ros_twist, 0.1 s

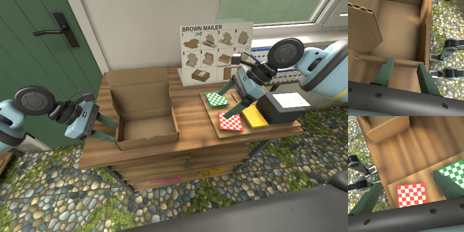R 515 -255 124, 10 47 -87, 98 -21 -1, 105. L 497 150 74, -3 -59 -81, -100 8 -2, 47. Base. Head -10 50. Camera 205 -14 472, 63 -11 -77, -18 -98 0

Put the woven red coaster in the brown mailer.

right_twist: {linear: {x: -0.094, y: -0.231, z: -0.043}, angular: {x: -1.11, y: 0.21, z: -0.28}}
right_gripper: {position: 0.105}
left_twist: {linear: {x: 0.000, y: 0.000, z: 0.000}, angular: {x: 0.00, y: 0.00, z: 0.00}}
left_gripper: {position: 0.048}
cmd_vel: {linear: {x: 0.000, y: 0.000}, angular: {z: 0.00}}
head: {pan: 0.00, tilt: 0.00}
